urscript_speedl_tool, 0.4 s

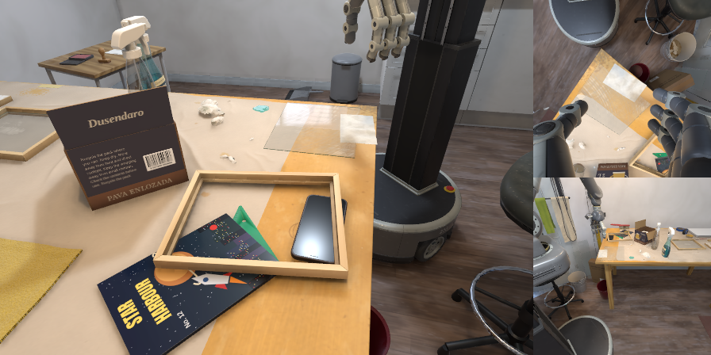R 212 211 773, 0 100 0, 36 0 -93, 107, tips 0 -71 176, 30 59 178, 0 59 178, -30 59 178. Camera 1279, -3 59 80, 100 5 0

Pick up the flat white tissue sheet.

speedl(in_tool([-0.010, 0.006, 0.074, 0.00, 0.00, 0.27]), a=5)
rq_move(128)
set_thumb([0.000, 0.030, 0.000])
set_index([0.000, -0.027, 0.000])
set_middle([0.000, -0.027, 0.000])
set_ring([0.000, -0.027, 0.000])
